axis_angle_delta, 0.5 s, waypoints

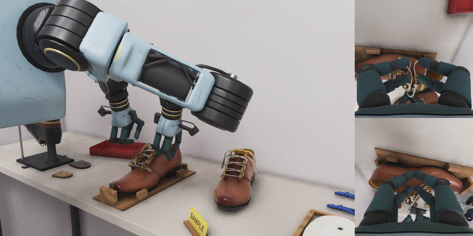R 461 -90 115, 14 30 -94, -97 -14 -18, 0, tips 19 -5 130, 19 8 130, -19 8 132, -19 -8 131. L 442 46 132, 33 8 -94, 92 20 34, 13, tips 19 15 109, 19 -15 109, -19 -15 108, -19 14 109. Base. Camera -231 -683 396, 77 61 -18, 62 -79 -2

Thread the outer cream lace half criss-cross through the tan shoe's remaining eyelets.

right position: -0.2 0.5 -0.3; rotation: 0.96 0.13 0.25 6.7; thumb: 0.0 0.2 -0.1; index: 0.0 -0.4 -0.2; middle: 0.0 -0.6 -0.2; ring: 0.0 0.6 -0.2
left position: 0.1 -4.9 -0.4; rotation: 0.65 -0.72 -0.25 20.6; gripper: 1.2; thumb: 0.0 0.0 0.1; index: 0.0 0.0 0.1; middle: 0.0 0.0 0.1; ring: 0.0 0.0 0.1
base: 0.0 0.0 0.0
